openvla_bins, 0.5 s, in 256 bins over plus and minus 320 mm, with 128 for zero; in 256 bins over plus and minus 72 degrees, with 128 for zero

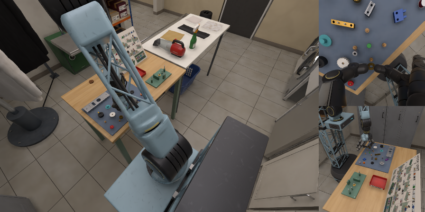R -232 26 983, 0 59 81, 100 3 -2, 12, tips 0 -20 158, 30 114 166, 0 15 161, -30 113 166. Base. Camera 863, 0 -59 -81

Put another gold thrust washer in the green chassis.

151 83 132 128 127 127 0 128 128 128 128 128 128 128 128 128 128 125 130 128 128 128
